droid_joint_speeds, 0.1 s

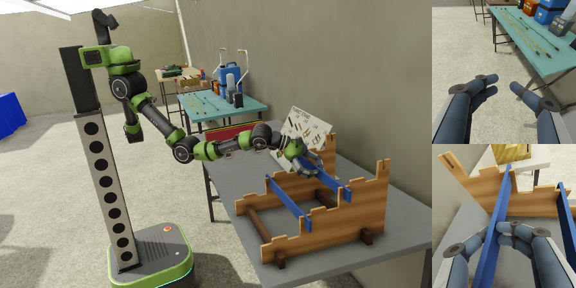R joints 48 36 73 21 -41 105, 593 -818 191, 21 -76 -61, -97 -10 -20, 5, tips 0 -26 146, 12 -3 134, -12 -3 134. L joints 82 6 137 59 -99 79, 282 646 272, 44 69 -57, 85 -53 0, 19, tips 0 18 146, 12 -18 146, -12 -17 147. Torso joints 518. Base. Camera -17 -1588 692, 30 89 -35, 93 -36 -12

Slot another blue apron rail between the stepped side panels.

[-0.01, 0.01, 0.00, -0.01, -0.01, 0.02, 0.88, 0.000, -0.026, -0.003, 0.000, 0.072, 0.030, 0.000, 0.072, 0.030, 0.01, 0.00, 0.00, 0.00, 0.00, 0.00, 0.85, 0.000, 0.000, 0.000, 0.000, 0.000, 0.000, 0.000, 0.000, 0.000, 0.001, 0.000, 0.000, 0.00]
